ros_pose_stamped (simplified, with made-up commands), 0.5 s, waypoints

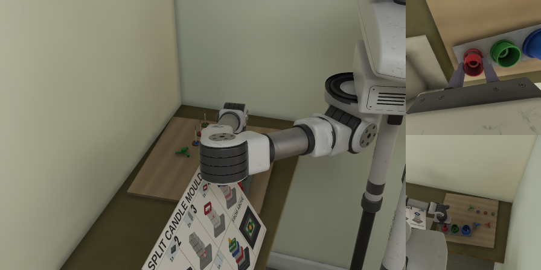R 523 -104 66, 0 -1 -100, -7 -100 1, 40. Base. Camera 392 994 988, 16 -81 -57, -98 -17 -4
pose: {position: {x: 0.5225, y: -0.1038, z: 0.0664}, orientation: {x: 0.999, y: -0.035, z: 0.001, w: 0.003}}
gripper: {position: 0.0396}
base: {forward: 0.0000, left: 0.0000, turn_left: 0.000}

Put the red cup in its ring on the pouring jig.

pose: {position: {x: 0.5228, y: -0.1042, z: 0.0482}, orientation: {x: 0.999, y: -0.032, z: 0.000, w: 0.001}}
gripper: {position: 0.0347}
base: {forward: -0.0002, left: 0.0001, turn_left: 0.000}
